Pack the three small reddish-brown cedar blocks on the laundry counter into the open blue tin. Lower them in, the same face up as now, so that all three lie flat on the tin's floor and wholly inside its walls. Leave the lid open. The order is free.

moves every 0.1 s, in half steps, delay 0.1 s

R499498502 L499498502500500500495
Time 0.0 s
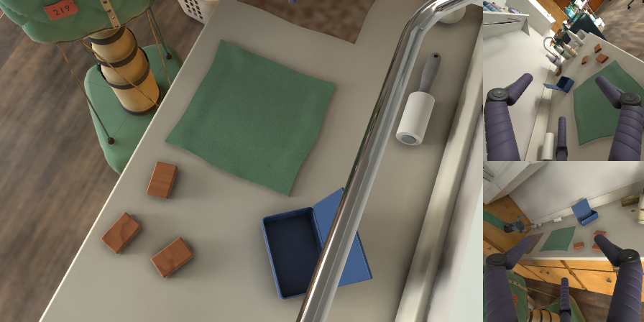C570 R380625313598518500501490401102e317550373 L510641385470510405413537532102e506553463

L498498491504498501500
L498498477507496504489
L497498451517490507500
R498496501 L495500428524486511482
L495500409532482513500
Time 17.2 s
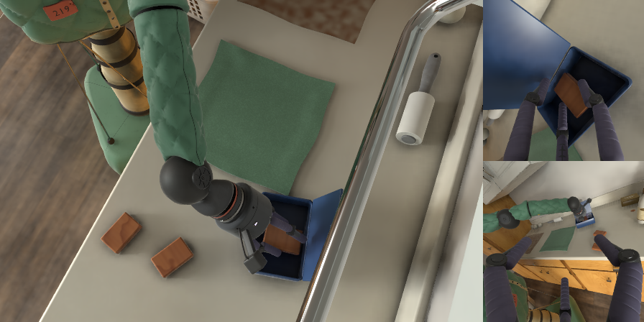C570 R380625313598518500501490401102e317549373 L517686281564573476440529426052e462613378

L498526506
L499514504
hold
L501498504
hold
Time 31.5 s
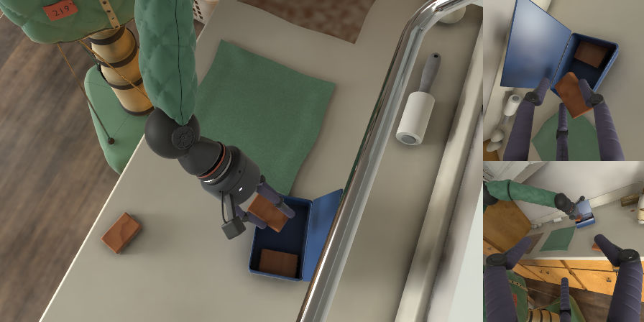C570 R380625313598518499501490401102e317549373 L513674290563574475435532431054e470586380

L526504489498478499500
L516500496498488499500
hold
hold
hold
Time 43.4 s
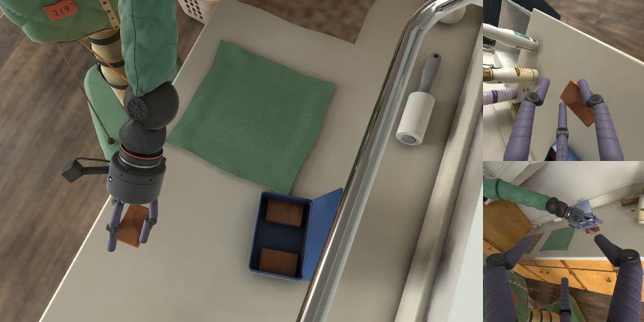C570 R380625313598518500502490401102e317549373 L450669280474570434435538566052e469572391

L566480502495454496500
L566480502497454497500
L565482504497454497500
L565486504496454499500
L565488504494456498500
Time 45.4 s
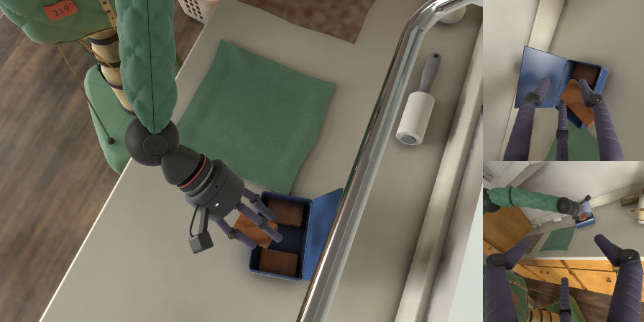C570 R380625313598518500501490401102e317549373 L509670281569560461430543442052e464590382

L556510508496460499500
L543508508496468499500
L531504507497478497500
L517502505499488498500
hold
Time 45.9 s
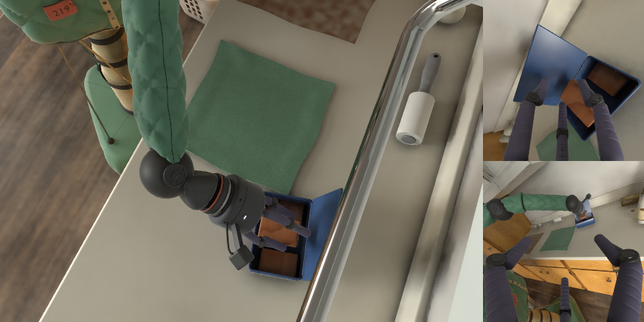C570 R380625313598518500501490401102e317549373 L519672282577559476446542427052e463602377

hold
hold
hold
L501510504498500501500
L503528505
L503546505
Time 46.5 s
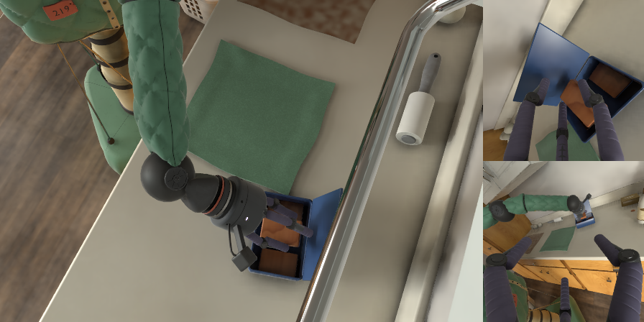C570 R380625313598518500501490401102e317549373 L519673282577559476446541427052e463604377

L501554502
L499548502
L501538504
L501526504
L503520505
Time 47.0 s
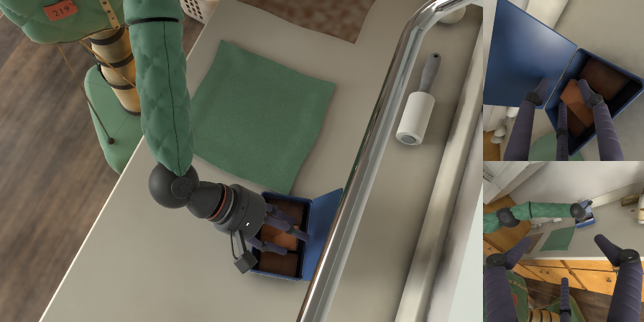C570 R380625313598518500501490401102e317549373 L519685282577559476446541426052e462613376

L501514504
hold
hold
hold
L498496506500500500510
L501496504500500500505
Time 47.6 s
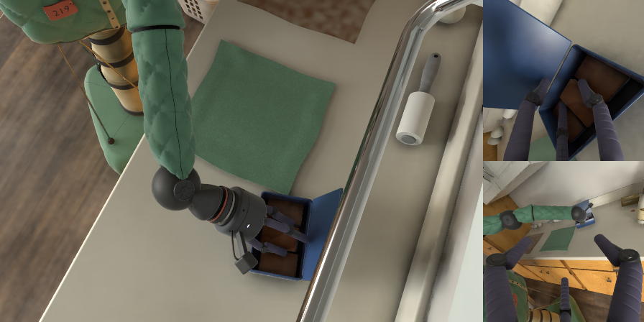C570 R380625313598518500501490401102e317549373 L519687282577559476446541426052e461615376

hold
hold
hold
hold
hold
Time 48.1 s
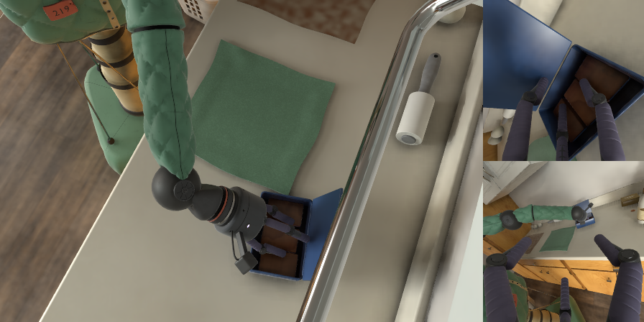C570 R380625313598518500501490401102e317549373 L519687282577559476446541426058e461615376

hold
L501482504
L501464504
L501440504
L498426508499500502507
L484418518
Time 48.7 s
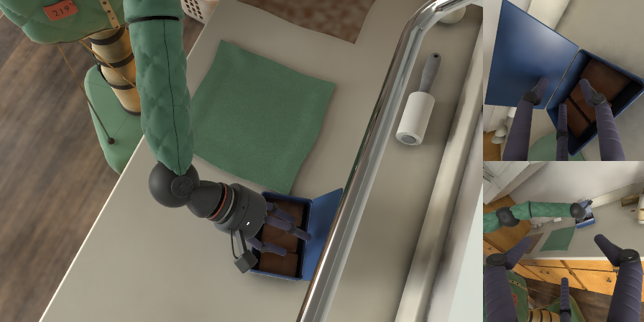C570 R380625313598518500502490401102e317549373 L519679282577559476446541426058e462607376

L468420531500498500519
L447428547
L434438558500500500513
L431446561
L436454557500500500506
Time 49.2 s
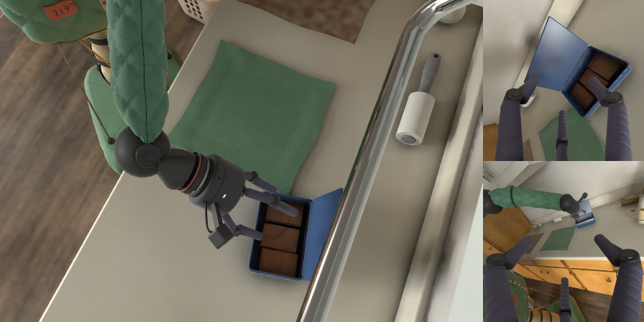C570 R380625313598518500502490401102e317549373 L507664291577558475446541426085e461585383

L450464546
L464476533
L482486520
L493492510
hold
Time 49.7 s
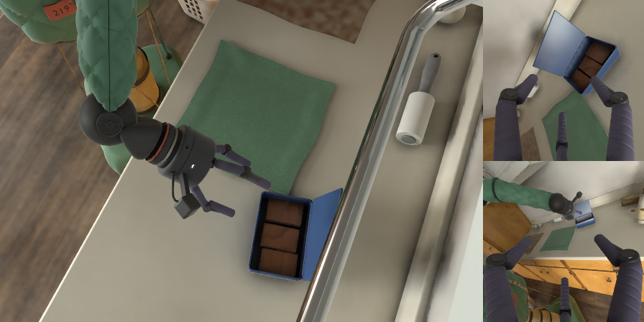C570 R380625313598518500502490401102e317549373 L500659298577558476446541426089e459576387

hold
hold
hold
hold
hold
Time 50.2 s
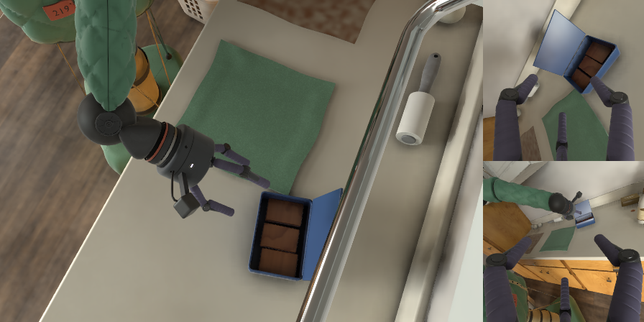C570 R380625313598518500501490401102e317549373 L500659298577558476446541426089e459576387

hold
hold
hold
hold
hold
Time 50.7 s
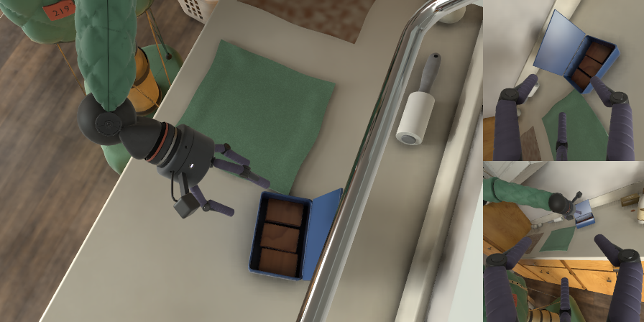C570 R380625313598518500501490401102e317549373 L500659298577559476446541426089e459576387

done
